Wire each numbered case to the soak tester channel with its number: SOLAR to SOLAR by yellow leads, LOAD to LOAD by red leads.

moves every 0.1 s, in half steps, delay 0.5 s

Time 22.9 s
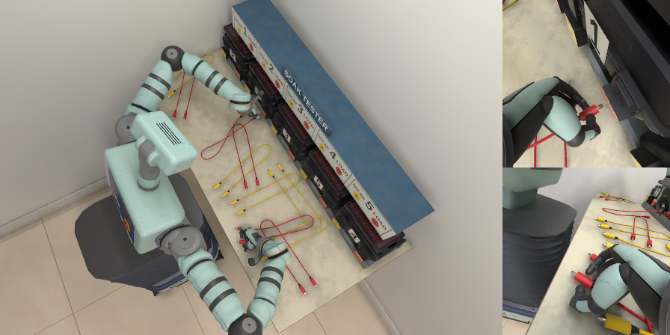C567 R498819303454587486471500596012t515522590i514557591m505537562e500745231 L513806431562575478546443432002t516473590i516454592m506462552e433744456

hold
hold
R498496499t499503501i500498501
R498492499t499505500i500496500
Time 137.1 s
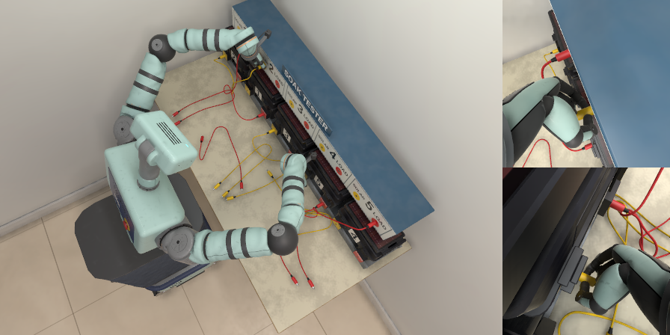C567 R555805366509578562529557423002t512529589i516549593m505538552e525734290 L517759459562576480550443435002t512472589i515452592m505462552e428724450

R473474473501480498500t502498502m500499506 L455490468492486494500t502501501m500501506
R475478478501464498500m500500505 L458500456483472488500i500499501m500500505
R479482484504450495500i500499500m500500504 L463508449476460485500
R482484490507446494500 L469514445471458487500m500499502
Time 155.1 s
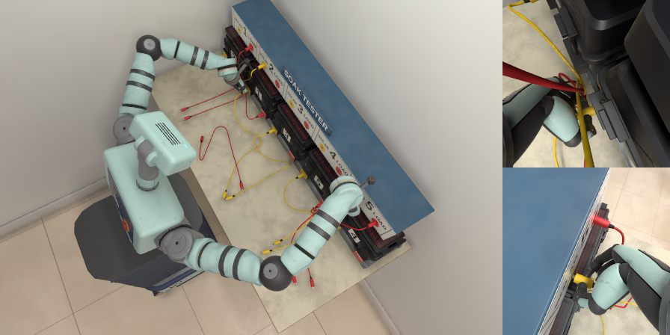C567 R587759328518575563530557424002t514527591i516545593m506538552e520731267 L501805463565570470545433440001t511470590i515453592m505462553e413736461

R507502505
R508500508t505525483
R509500508
R510500507
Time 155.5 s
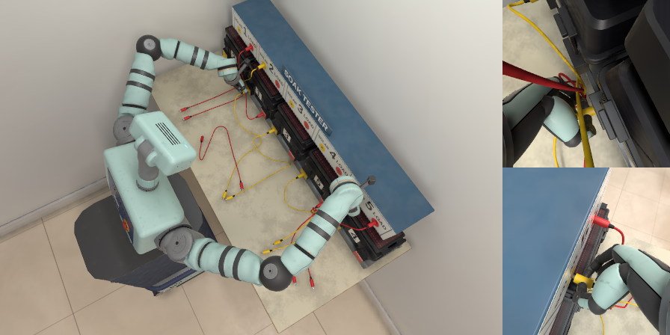C567 R587759328519575563530557424002t514527591i516545593m506538552e520731267 L501805463565570470545433440001t511470590i515453592m505462553e413736461

R509498504
R507498503
R505496504
R503496508
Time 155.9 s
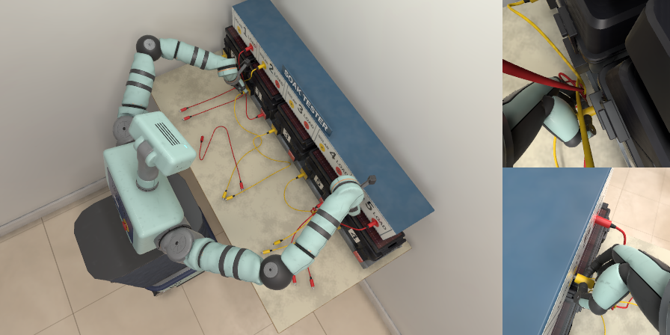C567 R587759329519575564530557424002t513527590i516545593m506538552e521731269 L501805462565570470544433440001t511470590i515452592m505462553e413736461

R502498510
R502500510
R503504508
R504504506
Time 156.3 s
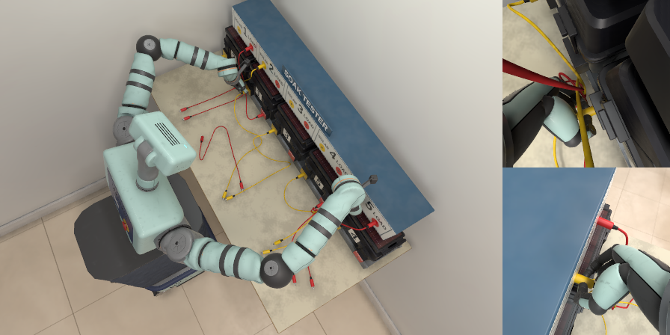C567 R588759329518575564530557424002t513527590i516545593m506538552e521731269 L501805462565570470545433440001t511470590i515453592m505462553e413736461

R507504503
R509502504
R507500505
R506500507
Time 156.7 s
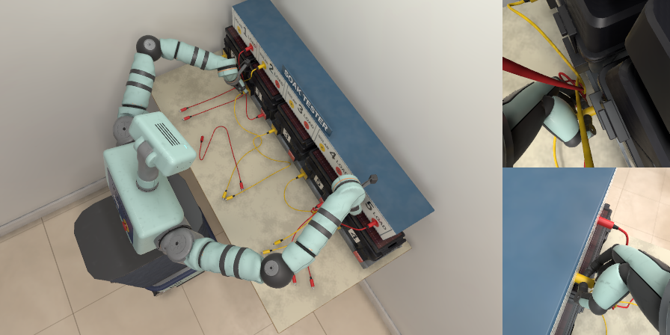C567 R588759329519575564530557424002t513528590i515546593m506538552e521731270 L502805462565570470545434440001t511470590i515453592m505462553e413736461

hold
hold
R500500504t504514493i503486491 L503496503t507478486i505522483m500501501
R497500503t501500500i500499500 L497496501t505489495i502511492m500501504
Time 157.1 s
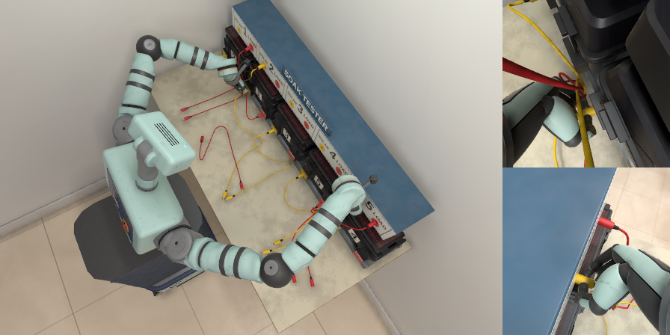C567 R588759329519575564530557424002t513527590i516546592m506538552e521731270 L501805462565570470544433440001t511470590i515453592m505462553e414736461

R495500502t500499500i500501500 L496494500t504502499i500496498m500502507
R496498500t500498500i500501500 L496494500t503508501i499490499m500500505
R496496500t499498500i500501500 L495494502t502509501i497490499m500500505
R493492495t500497500i500502500 L490490502t501508502i497491500m500500504
R490484487t500492501i499510499m500499504 L481484503t500503500i497494500
R484476476t501493500i499511498m500498506 L471478503t500500499
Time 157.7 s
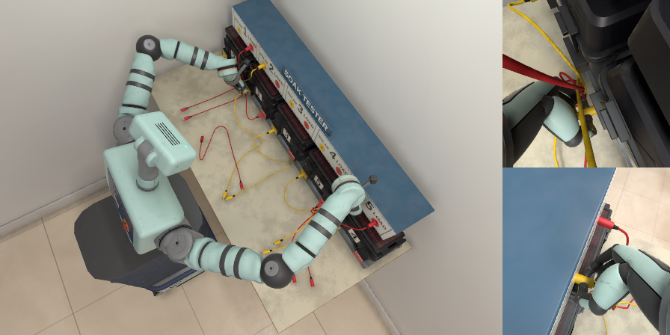C567 R588759329519575564530557424002t513527590i515546593m506538552e521731269 L501805462565570470544433440001t512471590i516453592m505463554e413736461

R472470464t501497500i499508498m500499507 L455472498t500498499
R459468454t501502499i499502499m500500505 L439470491i500502500
R439470445t501503500i500499500m499500504 L418472478i500503500
R420474439 L402476469
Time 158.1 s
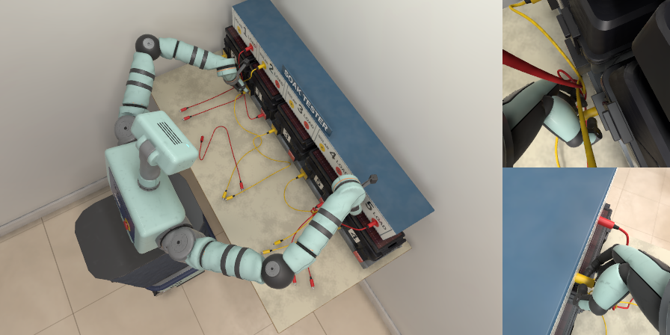C567 R588758329518575563530557424007t513524590i515549593m506538553e520730267 L500804463565570470544433440014t514480591i514442591m505463561e410735461

R410480437 L396480459i500502500
R405484437m500500501 L394484454
R404488439 L399488456
R406488440 L411488459
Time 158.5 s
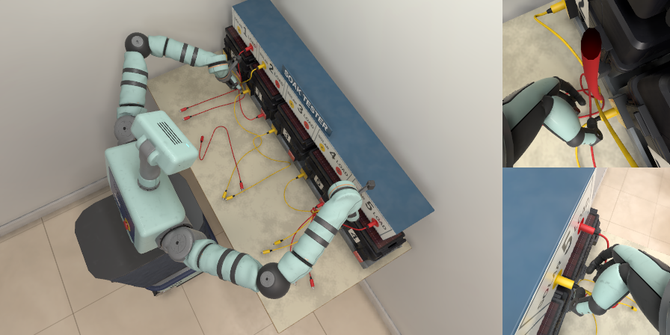C567 R583753322519575563530557424015t513519590i514558591m506536559e517729261 L491799462565570470544433440014t514479590i514440591m505464562e400734461

R411488444 L431490468
R420490448 L452494479e462528486
R437492460 L474496489
R455494472
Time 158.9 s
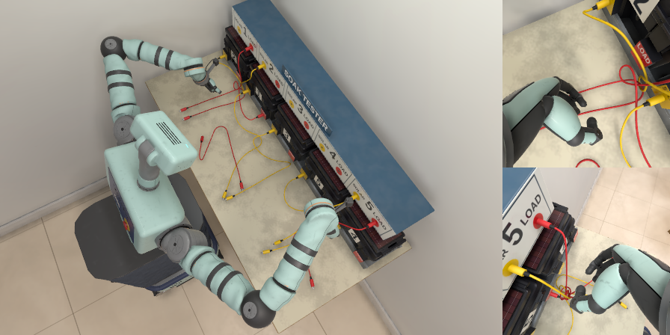C567 R564749308519575564530557424013t514521591i514557592m505536562e507731243 L469795454565570471544433440012t514478590i514443591m505464562e377739460

R478496486
hold
hold
hold
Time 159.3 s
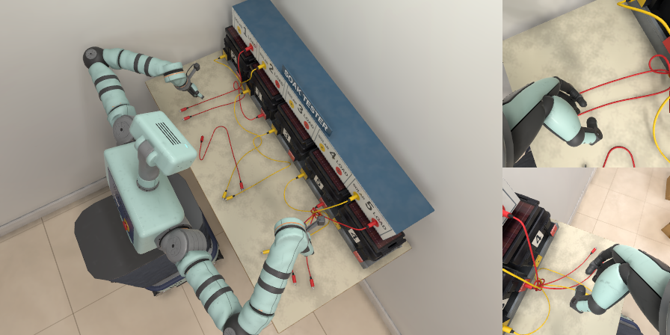C567 R545747295519575564530557424012t514522591i514557592m505536562e496738231 L454794447565570470544433439012t514478590i514443591m505464562e362747455

R496496498
hold
R493502506502506501500 L496496498497492501500
R485510515506518502500 L496496500489480504500
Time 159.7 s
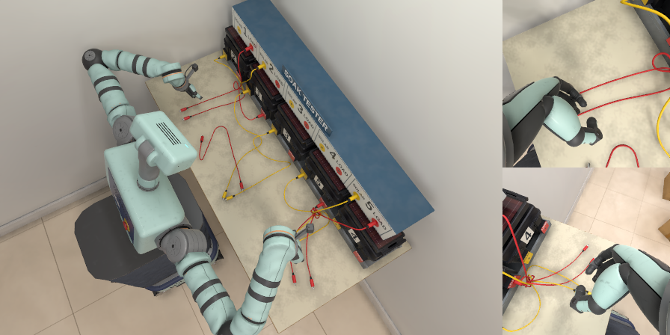C567 R539747292519575564530557424013t514522591i514557592m505536562e493740228 L453794447565570470544433440012t514478590i514443591m505464562e361748455

R477516523511532505500 L494496499483466508500
R472522529518544510500 L494496499480452511500
R470524533520550513500 L494496499479446513500
R470526533521550516500 L492494499480444515500
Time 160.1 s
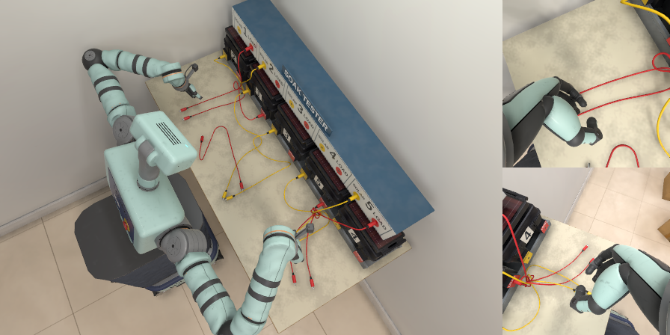C567 R539747292519575563529557424013t514522591i514557592m505536562e493740228 L453793447565570470545433440012t514478590i514443591m505464562e361748455

R468528534523548517500 L492494499480444515500
R468528534524548521500 L492496499480444515500
R470528535523548523500 L492496499482444516500
R469526537520546524500 L494494499484444517500
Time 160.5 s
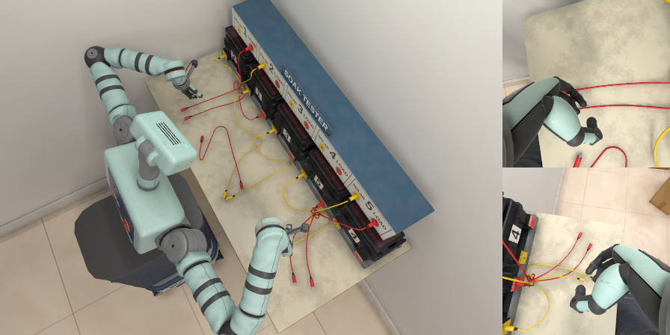C567 R534752298532570564505566425013t514522591i514557592m505536562e494740229 L452793447568571481563431466012t514478590i514443591m505464562e364746456

R469526537517546527500 L494494499483444519500
R472528536516546529500 L493496501485446520500
R472526536516546529500 L493496501485446520500
R472524536513548530500 L494496499486444522500
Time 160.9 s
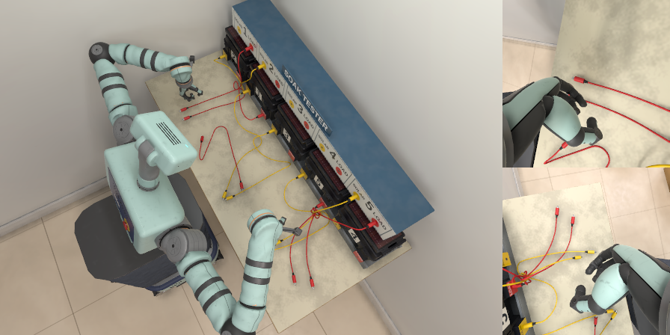C567 R527759307548565559466576445013t514522591i514557592m505536562e496738230 L450793448562579501578439512012t514478590i514443591m505464562e370742458

R474524535511546531500e515484520 L493496501486446522500
R477526534510546533500e514484519 L495498502488446523500
R475522533507546534500 L493500501487446525500e525486502
R477522534506546535500 L495500502486448527500
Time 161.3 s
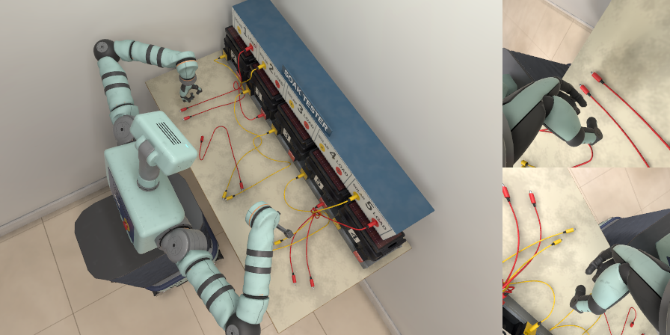C567 R522765314553568550438572468013t514522591i514557592m505536562e498736233 L448793448548587513574452547012t514478590i514443591m505464562e374740459

R479522532505546535500 L494498504488448528500
R480524531502546536500 L494502504487448529500
R481522529500546535500 L496502505487448529500
R482520527499546537500 L496504505488450532500
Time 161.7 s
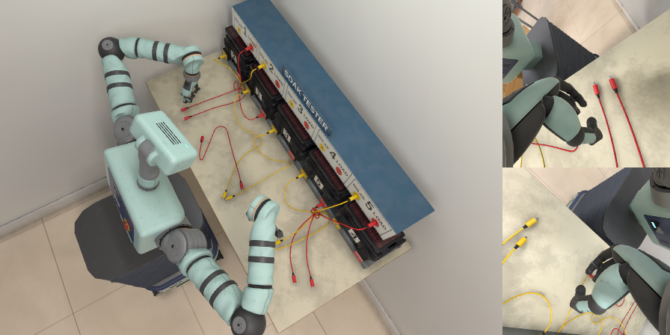C567 R516771321552577536417556500013t514522591i514557592m505536562e502734237 L447793449525595519554470579012t514478590i514443591m505464562e378739460

R482520527497544538500 L497506503488452532500
R484522526495544537500 L497506503488452532500
R485522524493546536500 L496508505488454534500
R486520522493544536500 L496510505488458532500
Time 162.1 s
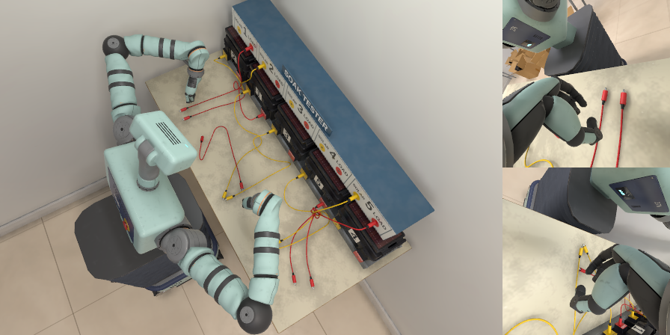C567 R511778328539589521411532532013t514522591i514557592m505536562e506732242 L445794450496599513522488597012t514478590i514443591m505464562e383737461

R487520520492544538500 L497514503492466525500e521500502
R489520521490544539500e514500519 L495522502495478515500e518502503
R489518519488542538500 L496520500499490508500e515508505
R490518518488542538500
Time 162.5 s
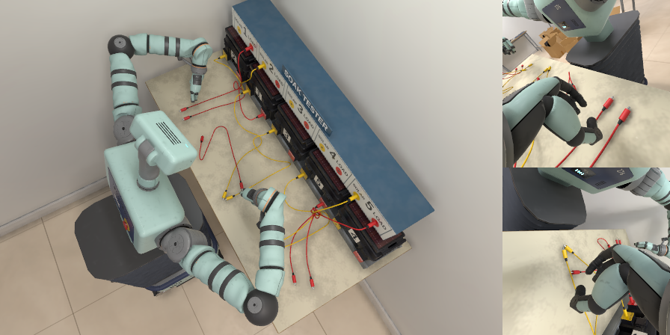C567 R507783334517598507421509561013t514522591i514557592m505536562e510732247 L443796451469595497486498599012t514478590i514443591m505464562e387738462

R491520516486544538500 L498498499500500500500
R492520514485542539500 L499496497
R490520513485540539500
R489524515485538535500
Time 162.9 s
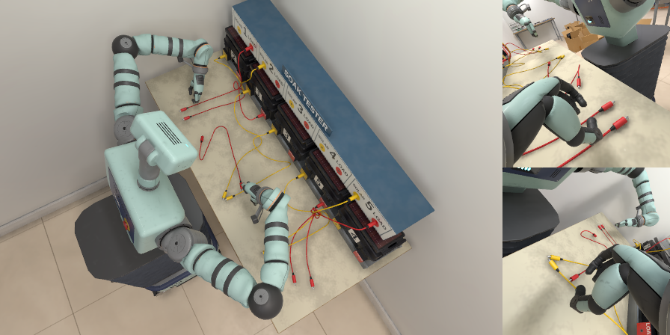C567 R504788339488599498446495584013t514522591i514557592m505536562e513733250 L442800451455588483464500593012t514478590i514443591m505464562e390738462

R489528515489528526500
R488534512494516515500
R490526509498506506500
R494510504
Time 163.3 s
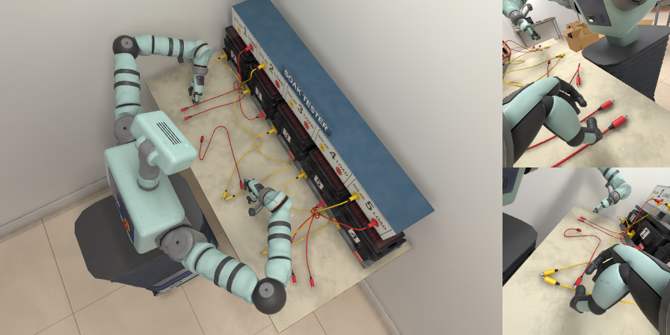C567 R501793343458591496478494597013t514522591i514557592m505536562e515735253 L442801451454587483464500593012t514478590i514443591m505464562e390739463

hold
hold
hold
hold
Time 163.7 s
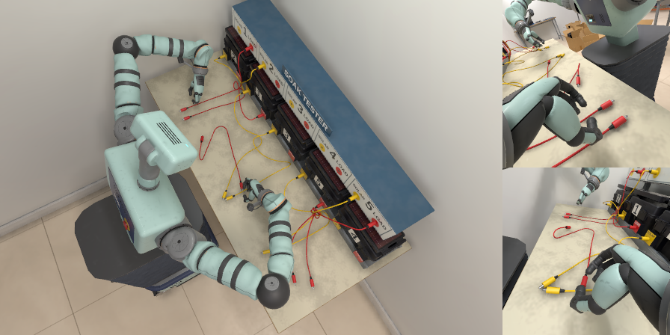C567 R498800346443582498496500600013t514522591i514557592m505536562e518737256 L442801451455587483464500593012t514478590i514443591m505464562e390739463

hold
R500496496
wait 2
R498498499
hold
R483516499 L494502498500498500500
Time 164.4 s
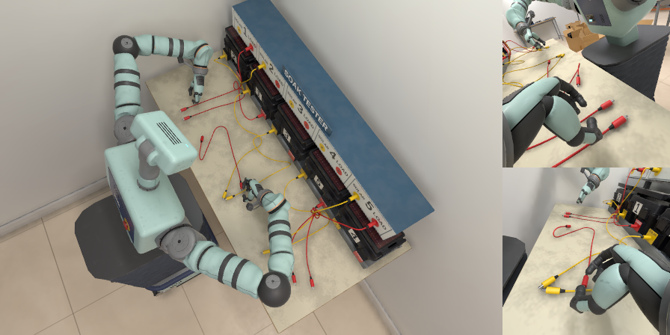C567 R498801347443582498496500600013t514522591i514557592m505536562e519738257 L442801451455587483464500593012t514478590i514443591m505464562e390739463

R455548498500498500500 L486512496500492500500
R442564499 L478522495500488500500
R444560498 L472528494500484500500
R459548495 L474526495501484498500
R474532495 L480520496499490497500
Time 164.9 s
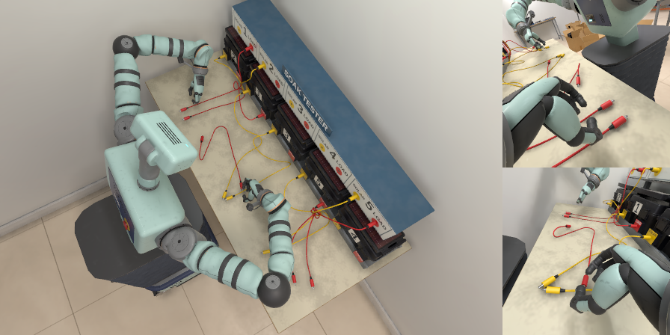C567 R498801347443582498496500600013t514522591i514557592m505536562e519738257 L442801451455587483464500593012t514478590i514443591m505464562e390739463

R486518496 L480524491500494500500
R494508498 L473538486
R498504499 L474540484
L483530488
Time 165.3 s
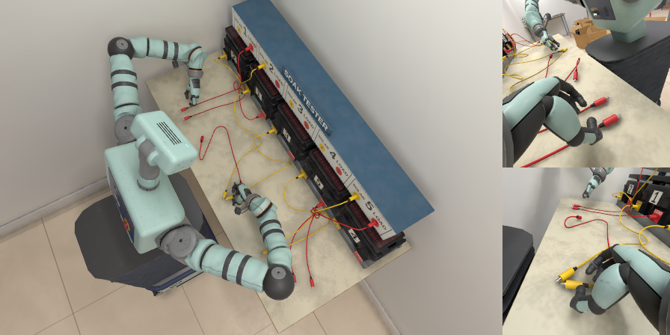C567 R487814346443582497495500600013t514522591i514557592m505536562e522741262 L438807450457587478455500589012t514478590i514443591m505464562e385741462

L492518494
Rm500501501 L496510498
Rt499501500
hold
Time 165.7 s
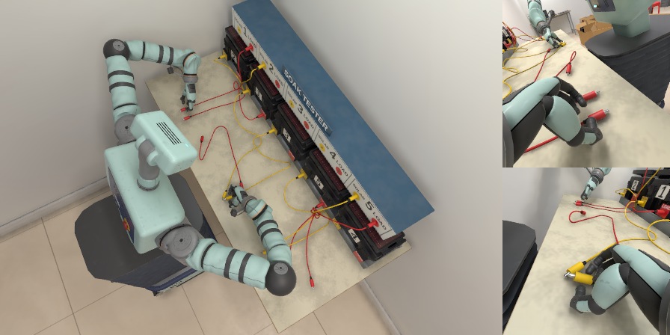C567 R484818346443582497495500600013t514521590i514557591m505536562e524743264 L433814448458587476451500587012t514478590i514443591m505464562e381743462

L499498497
hold
Lm500500501
Lt500501500
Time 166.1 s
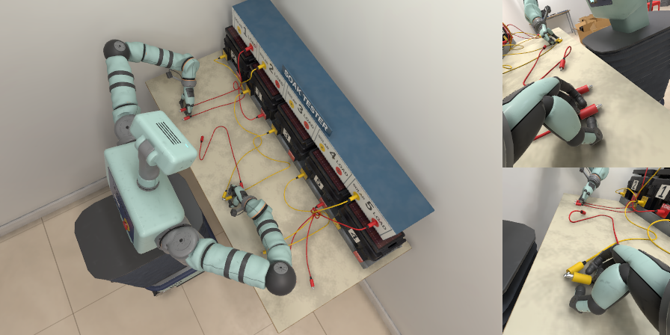C567 R484819346443582497495500600013t515521590i515557591m505536562e524743265 L431819447458587476451500587012t514478590i514443591m505464562e381744462

Rt500505500i500496500 Lt500496500i500504500
R495500496
Ri500495500 Li500504500
Ri501496500 Lt500497500i500505500
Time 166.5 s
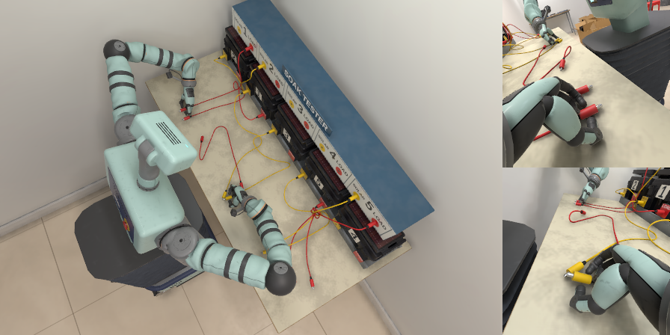C567 R484819346443582497495500600012t515522590i515557591m505537562e524743265 L431819447458588477451500587012t514478590i514443591m505464562e381744462

Ri500496500 Li501505500
Rt499501500i500496500
Rt499498500i499500500 Lt500498500i501505500
Rt501508496i502491495m500500498 Lt500497498i500505498
R498496499t502517490i504484489m500500497 Lt501488493i502513492m500500498
